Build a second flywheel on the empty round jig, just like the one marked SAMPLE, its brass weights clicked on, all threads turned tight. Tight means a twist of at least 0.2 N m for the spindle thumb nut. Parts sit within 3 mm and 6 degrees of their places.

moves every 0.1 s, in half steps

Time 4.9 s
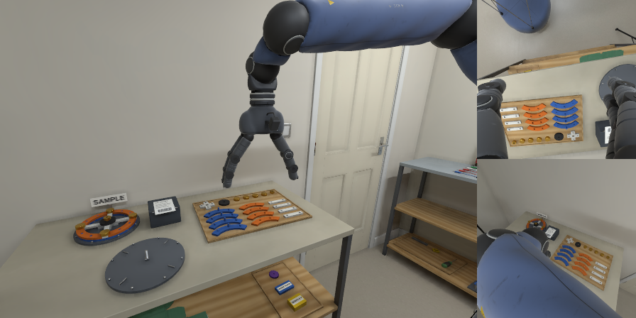C516 R515550380500600500402500480152t500408677i515590678m485590678e627460385

R500498497
R500496497
R500490497e499494501
R500482497e500484503
R500474497e500476503
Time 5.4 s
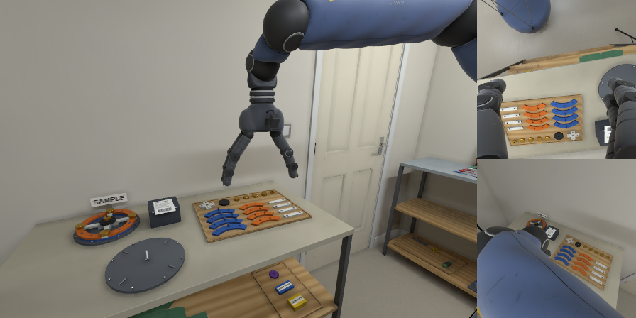C516 R514548380500600500402500480152t500408677i515590678m485590678e627458385

R501468499e500470503
R501460499e500464503
R500452497e499458501
R500446497e499454499
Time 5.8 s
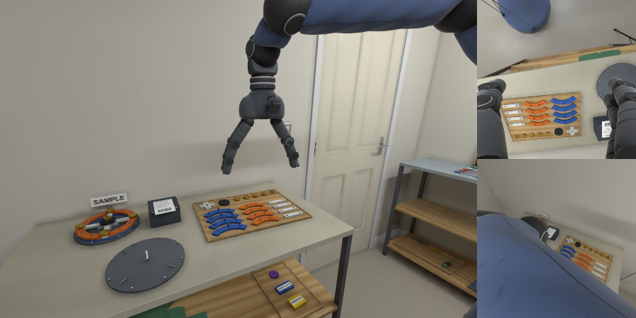C516 R515541380500600500402500480152t500408677i515590678m485590678e627450385

R500444497e499454496
R500450497e499458499
R500456497e499460501
R501458499e500460503
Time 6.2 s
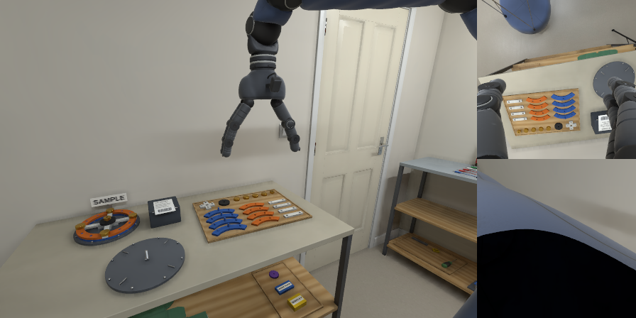C516 R514529380500600500402500480152t500408677i515590678m485590678e627440384

R501456499e500458503
R502454496e499458501
R502458496e500460503
R500458497e499460501
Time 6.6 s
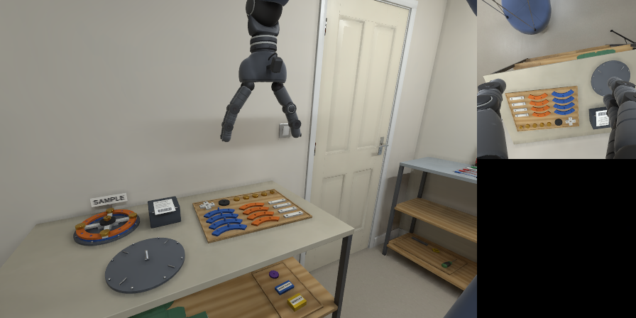C516 R515520380500600500402500480152t500408677i515590678m485590678e628431384

R500456497e497460503
R500454497e499458501
R500456497e500460503
R500454497e499460501
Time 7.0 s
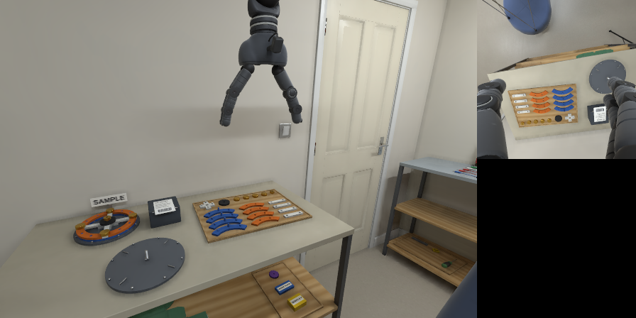C516 R515512380500600500402500480152t500408677i515590678m485590678e627422384

R501456499e499460501
R501458499e500460503
R500458497e500460503
R500458497e498460504
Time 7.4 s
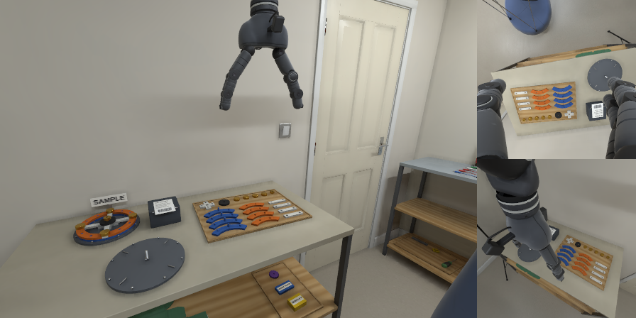C516 R515502380500600500402500480152t500408677i515590678m485590678e628413384

R500456497e499460501
R500458497e500460503
R502454496e499460501
R502456496e500460503
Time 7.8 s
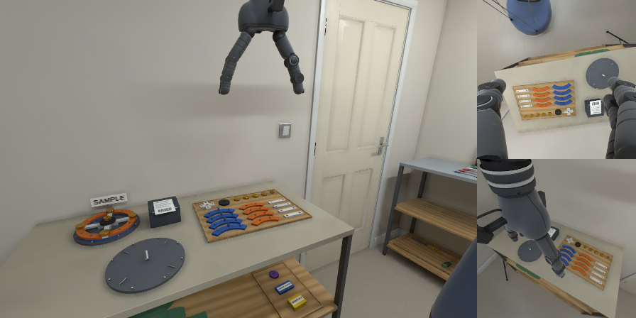C516 R515493380500600500402500480152t500408677i515590678m485590678e627404384

R500456497e499460501
R500458497e499460501
R500456497e500460503
R501454499e500458503
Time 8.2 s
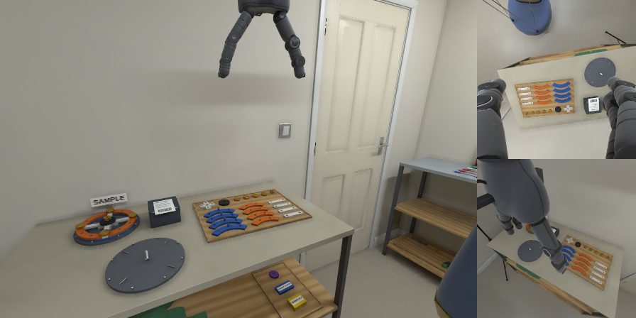C516 R514484380500600500402500480152t500408677i515590678m485590678e627395384

R501456499e500460503
R502458496e499460501
R502458496e497462503
R500462497e497462505
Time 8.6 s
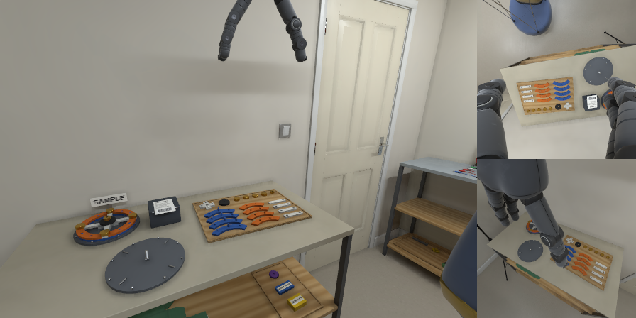C516 R515475380500600500402500480152t500408677i515590678m485590678e627386384

R500470497e498466510
R500478497e498476507
R500484497e498488504
hold
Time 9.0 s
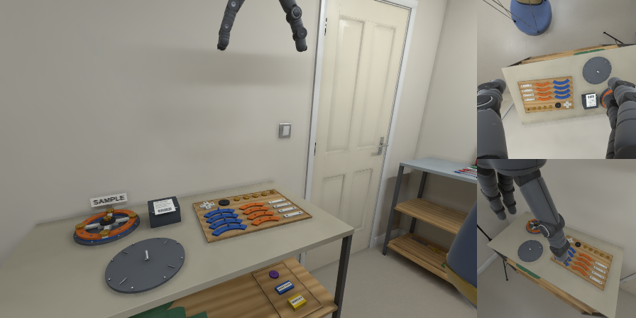C516 R514470380500600500402500480152t500408677i515590678m485590678e627380385

hold
hold
B500503502
B501511507
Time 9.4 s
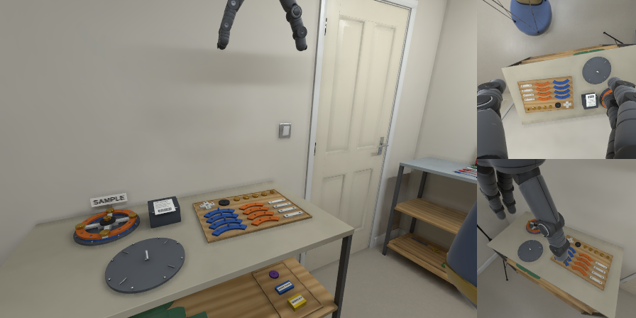C516 R514470380500600500402500480152t500408677i515590678m485590678e627380385

B502521515
B502531522
B502540529
B503548534
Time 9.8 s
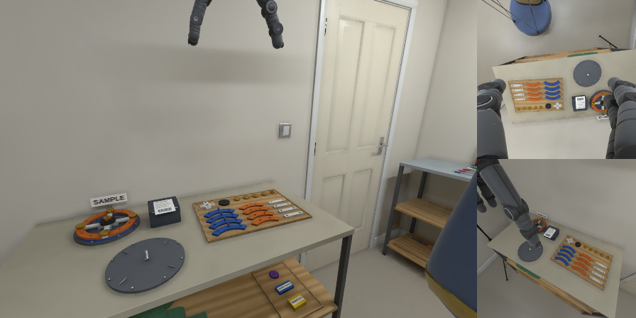C516 R496470371499600500403499474152t500408677i515590678m485590678e607380382

B503555539
B503559542
B503562543
B503563543
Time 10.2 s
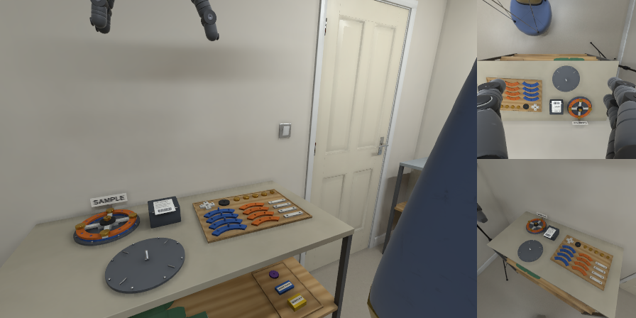C516 R463470350500600500407500462152t500408677i515590678m485590678e573380376

B503561543
B503556541
B503551536
B503545531
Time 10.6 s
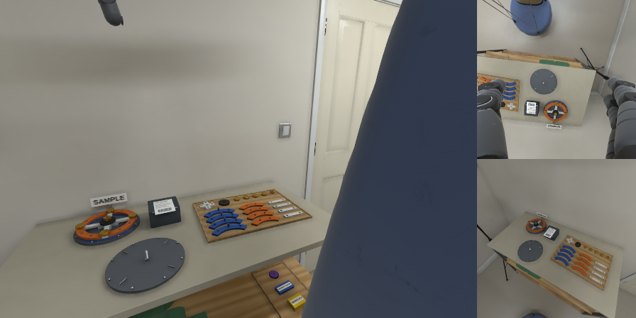C516 R431470325500600500413500452152t500408677i515590678m485590678e538380364

B503536525
B502526519
B501515511
hold
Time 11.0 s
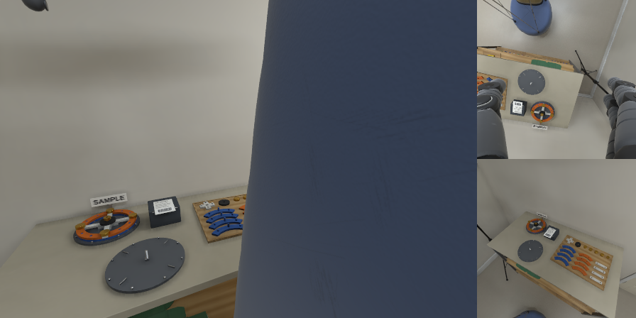C516 R418470312500600500416500447152t500408677i515590678m485590678e523380358

hold
hold
hold
hold
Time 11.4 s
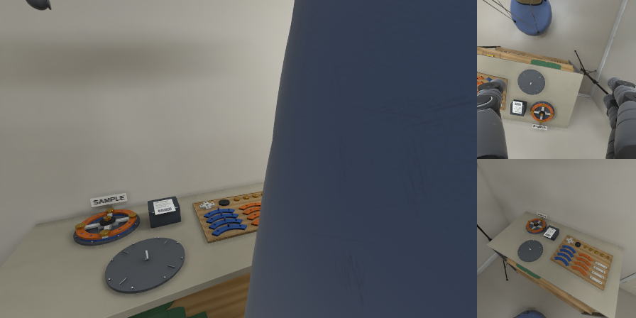C516 R419470313500600500416500446152t500408677i515590678m485590678e522380357

hold
hold
hold
hold
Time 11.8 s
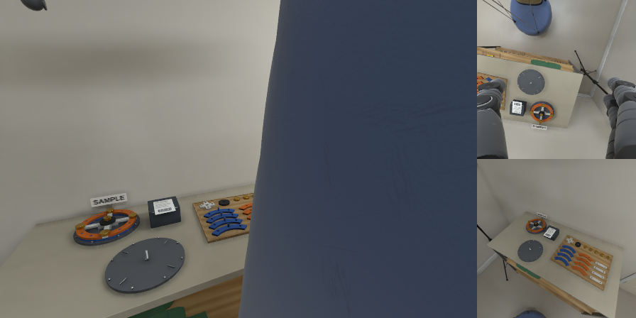C516 R418470313500600500416500446152t500408677i515590678m485590678e522380357

E495502
E474511
E442524
E408537
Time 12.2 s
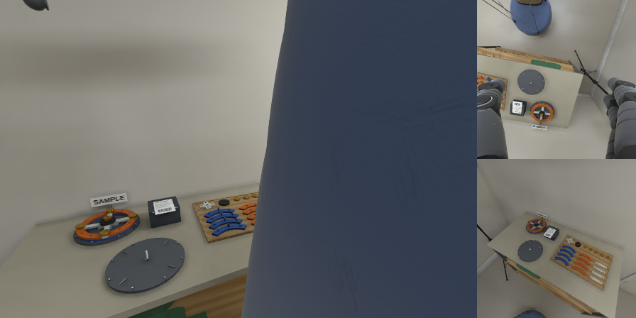C516 R419470313500600500416500446152t500408677i515590678m485590678e522380357

E385546
E379549
E391545
E420533
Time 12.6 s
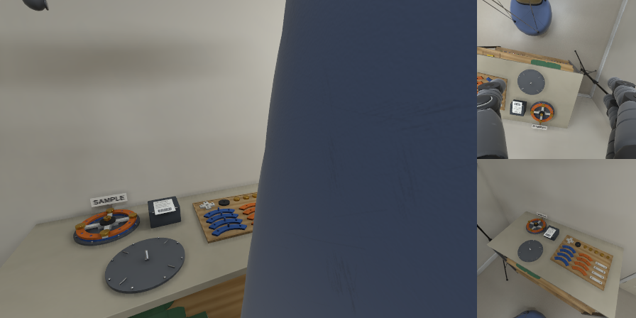C516 R419470313500600500416500447152t500408677i515590678m485590678e522380357

hold
hold
hold
hold
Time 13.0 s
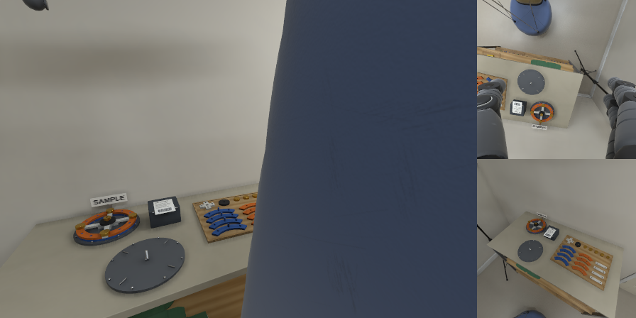C516 R419470313500600500416500446152t500408677i515590678m485590678e522380357

hold
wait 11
R504506506t500507500i500493500m500493500e504500505
R507514517500498500500t500512500i500488500m500488500e511496510
R512528538t500511500i500489500m500489500e518496522
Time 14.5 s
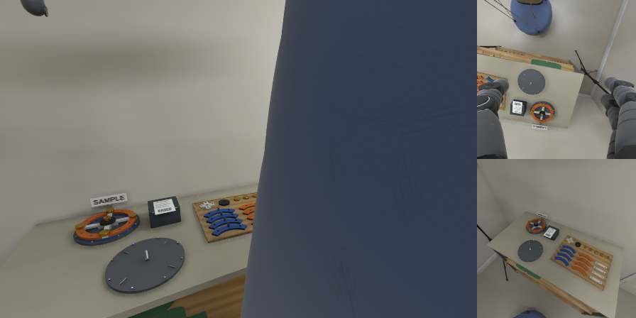C516 R419472314500600500416500446144t500415677i515583679m485583679e523379358

R517542556500496500500t500509499i500490499m500490499e518506543
R522558576500494500500t500507500i500489500m500489500e517520567
R523568591500492500500t500506500i500489500m500489500e519528582
R525572596500492500500t500506500i500488500m500488500e521530582
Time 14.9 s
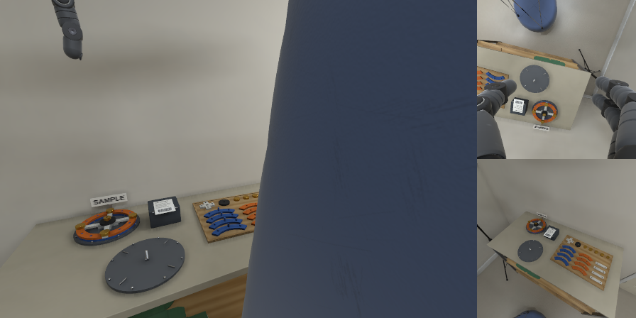C516 R423484330500600500418500443120t500426677i515569678m485569678e528382370

R526574594500492500500t500507500i500489500m500489500e521532578
R527574592502490501500t500507500i500489500m500489500e522532572
R526576594502490501500t500508500i500488500m500488500e522534567
R524574593502490501500t500509500i500488500m500488500e519534564
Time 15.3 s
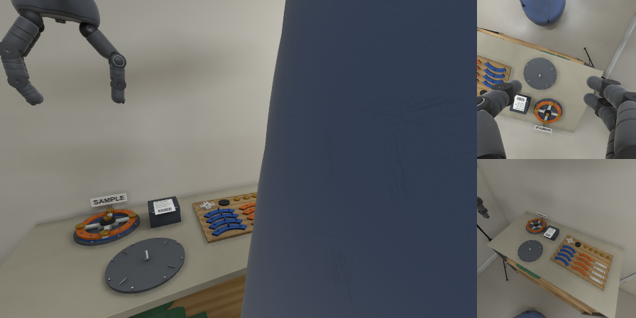C516 R428500351500600500422500437097t500435677i515555678m485555678e533389386

R523574595502490501500t500509499i500488494m500488494e520536562
R525574596500490500500t500509499i500488488m500488488e518536556
R523574595500490500500t500509500i500494493m500494493e517542560
R523572592502488501500t500510499i500497494m500497494e514550565
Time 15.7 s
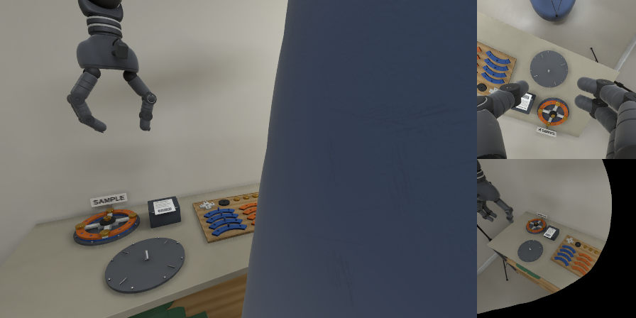C516 R434517373500600499427499431070t500446676i515539669m485539669e537397399

R523572591502488501500t500512491
R523572591502488501500t500510492i500499499m500499499
R523574591503488499500t500509502i500494498m500494498
R524574593503488499500t500500499i500500499m500500499e511540539
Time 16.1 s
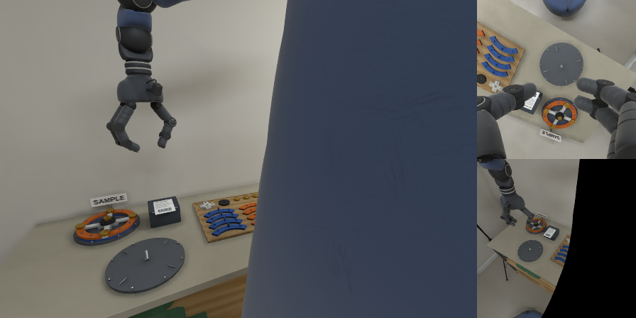C516 R439533394500600499434499425055t500459671i515537667m485537667e541407411

R522574594502488501500t500503496i500499499m500499499e512540538
R523574595502488501500t500509493i500495498m500495498e513544540
R525576596502488501500t500499495i500502500m500502500e510548541
R523574595502490501500e508548538
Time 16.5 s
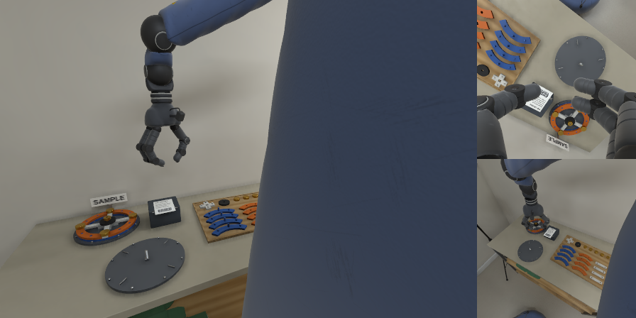C516 R445550415500600499441499419046t500465666i515534665m485534665e544416419

R522574594502490501500e510560543
R523574592502488501500t500498500e517584558
R524574593502488501500e523594561
R525574596502490501500e524600559
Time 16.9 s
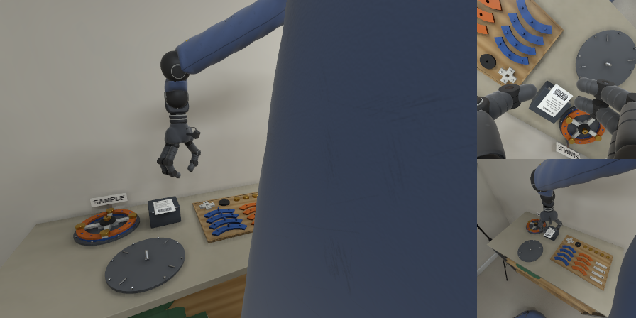C516 R450567436500600499449499414056t500460665i515538666m485538666e548431430

R523574595504490502500e516594548
R522574594504490500500e517594542
R523574592503492499500e510588534
R523574592502492501500e509590531
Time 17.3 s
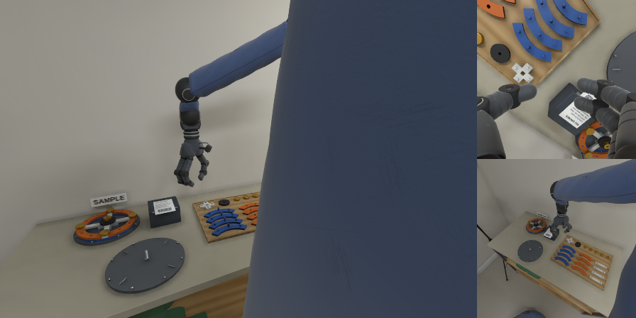C516 R455583457501600499455500411056t500460665i515538666m485538666e552450439

R521572591502492501500e507586526
R521568582502494501500e500576518
R516560571504494502500e501578516
R511554548e500572513
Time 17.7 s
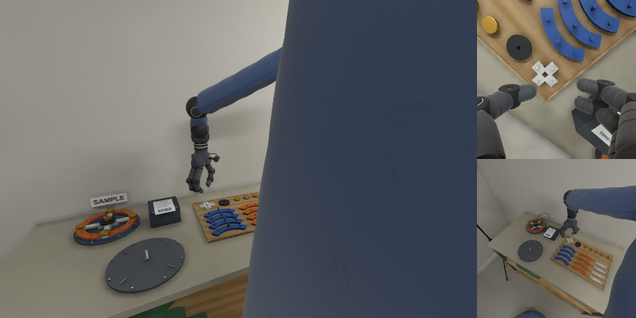C516 R460597474500600499459499409056t500460665i515538666m485538666e554466444

R508548529502498501500
R501532512
R500520500
R498506495
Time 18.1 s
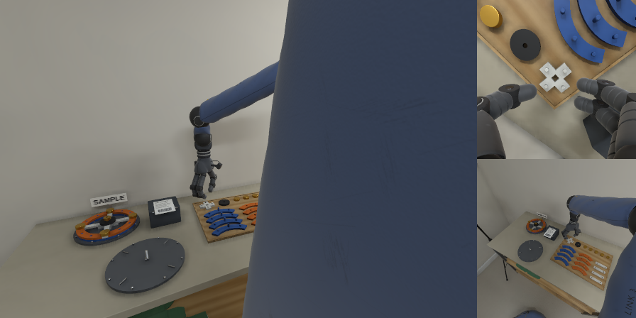C516 R461607480500600499461499408056t500460665i515538666m485538666e554473445

R500500496
hold
R499498497
hold
hold
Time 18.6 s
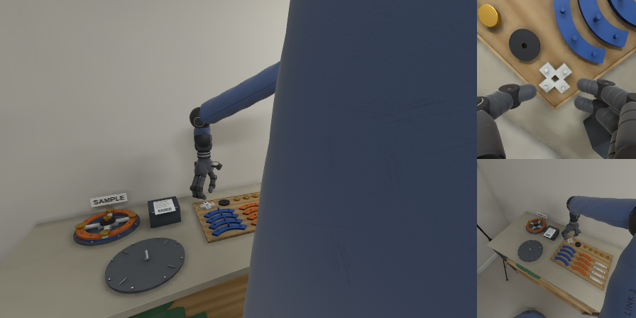C516 R461608480500600500461500408056t500460665i515538666m485538666e554473445

R498496495
R497494492
hold
hold
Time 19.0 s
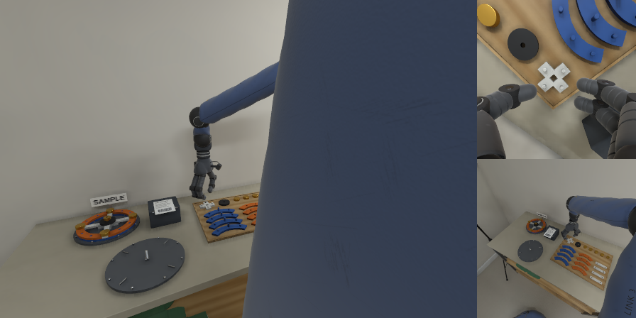C516 R461607479500600500461500408056t500460665i515538666m485538666e554473445

hold
R501504498
R501514498
R501530498
R499540497
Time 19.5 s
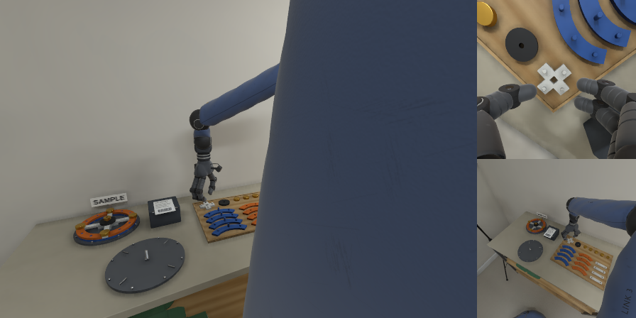C516 R461611480500600500461500408056t500460665i515538666m485538666e553476445

R499540497
R501534498
R502528496
R500520496
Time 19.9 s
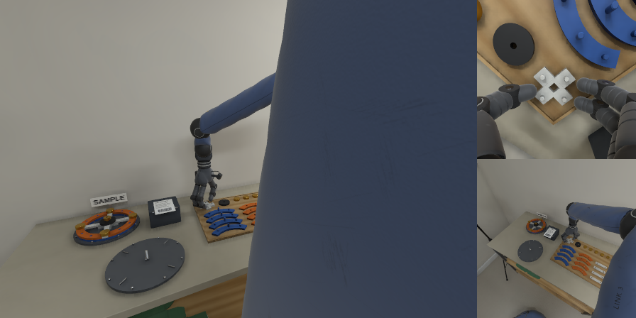C516 R461619480500600500461500408056t500460665i515538666m485538666e552481445

R500512496
R499506497
R499502497
hold
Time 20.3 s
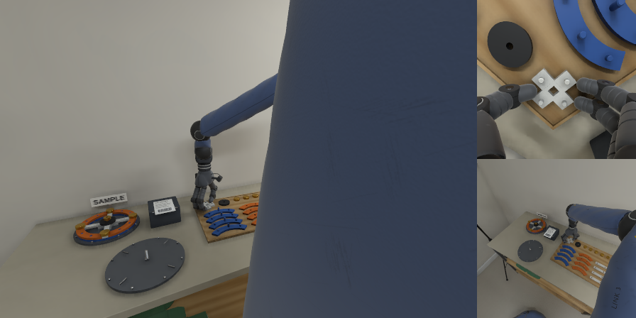C516 R461621480500600500461500408056t500460664i515538666m485538666e551483445

hold
Rt500506494i500495494m500495494
hold
R499500497i500496496m500496496
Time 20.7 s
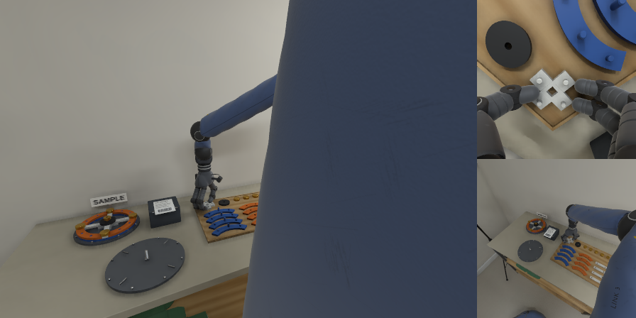C516 R461622480500600500461500408047t500464659i515534660m485534660e551483445

Rt500498503i500501501m500501501
Rt500500504i500499501m500499501
Rt500501503
Rt500503499i500497498m500497498
hold
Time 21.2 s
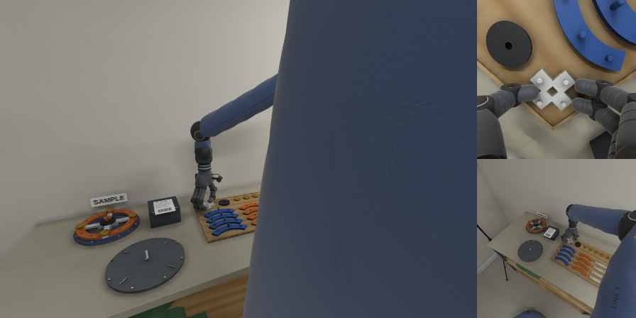C516 R461622480500600500461500408047t500463662i515533660m485533660e551483445

R499500497
Rt500503498
Ri500499500m500499500
hold
hold
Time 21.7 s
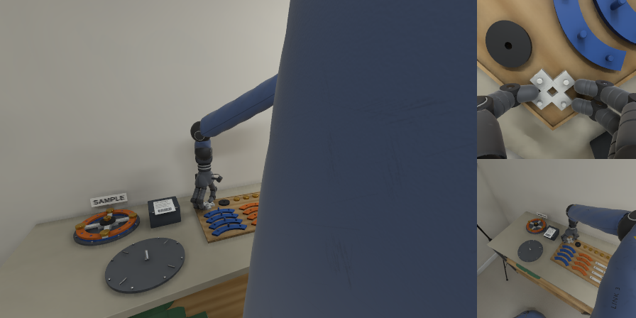C516 R461622480500600500461500408048t500463662i515533660m485533660e551483445

R500486496
R500470496
R499442497t500504498i500498500m500498500e499466497
R497422489501500498500t500505497i500497500m500497500
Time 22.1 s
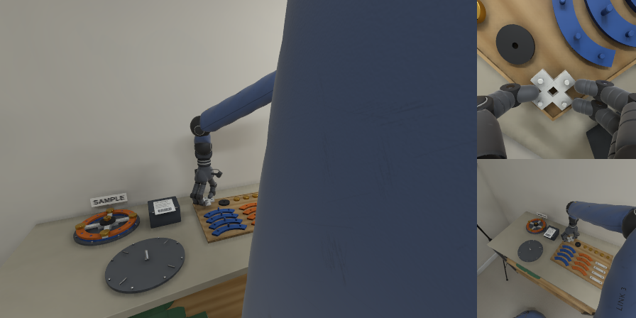C516 R461616480500600500461500408047t500464661i515534660m485534660e553479445

R484414456i500496499
R471426420t500505497m500495499
R461452395500498500500t500506497i500495498
R456476379498496499500i500494498e467484485
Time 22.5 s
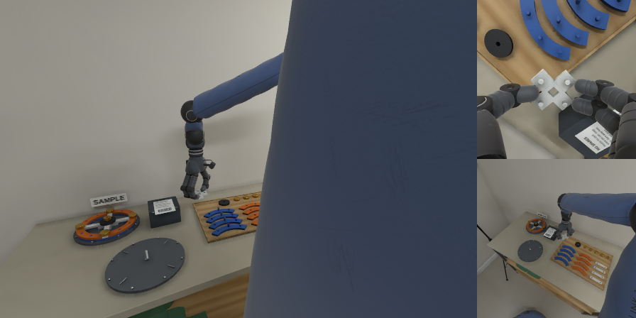C516 R454601462499600501461501408048t500464660i515534661m485534661e553469444

R454492374
R453496373498498499500t500508497m500494498
R454500374
R456498374498498499500e448506478
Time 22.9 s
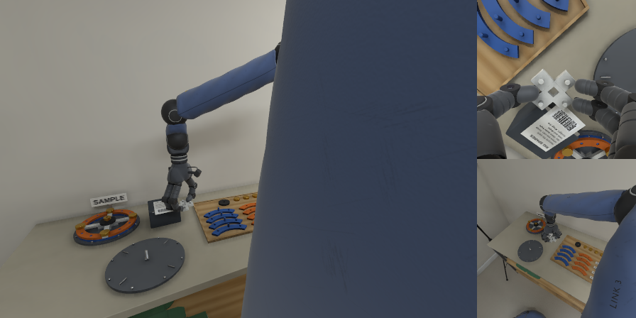C516 R444601436500600500463500407047t500464660i515534661m485534661e544469440

R454498374
R453496373500496500500
R454500374
R457500377e437510466
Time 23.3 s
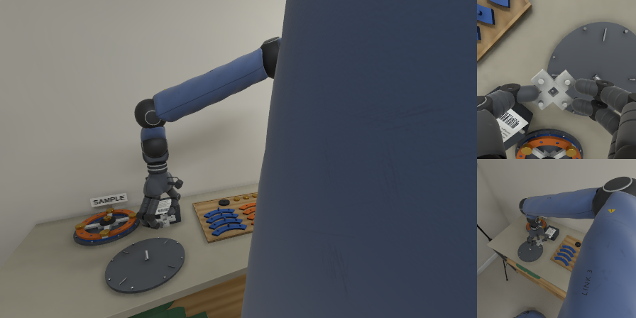C516 R435601412500600501465501407047t500464660i515534661m485534661e531470434

R461504388
R465510401497498501500
R475522429
R484532456
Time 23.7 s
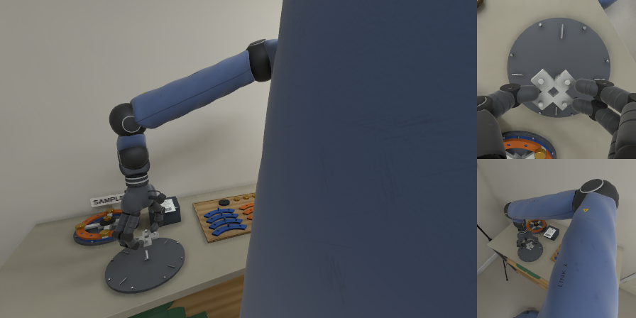C516 R428605391500600500465500406047t500464660i515534661m485534661e519473428

R493530478500500500500
R497522492
R501510498
hold
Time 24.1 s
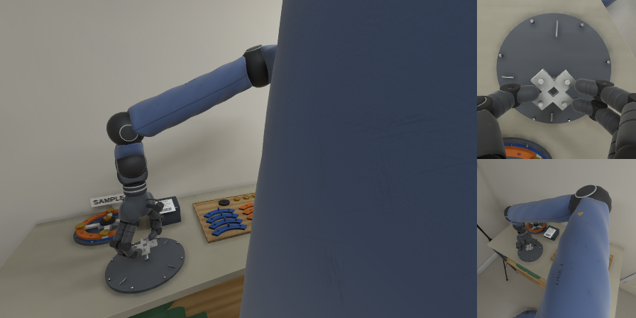C516 R427609390500600500465500406047t500464660i515534661m485534661e517477427

hold
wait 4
R501498498
hold
hold
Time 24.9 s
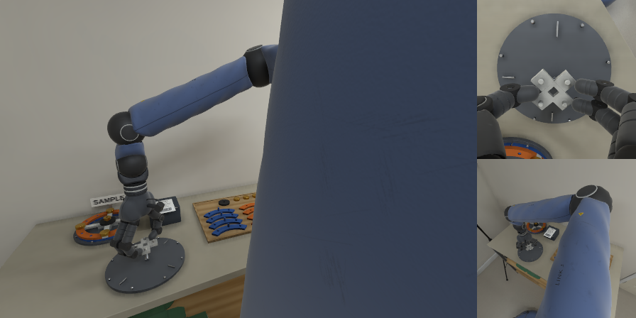C516 R427609390500600500465500406047t500464660i515534661m485534661e517477427

hold
R499500497499500502500
R499500497496500503500
R501498498494500504500
R501498498492500503500
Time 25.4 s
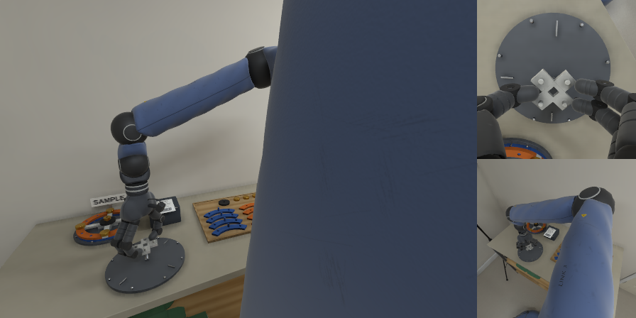C516 R427609390499600497465497406047t500464660i515534661m485534661e519478429

R499502497492500503500
R499506497
R500508496e496504498
R500510496e495504497
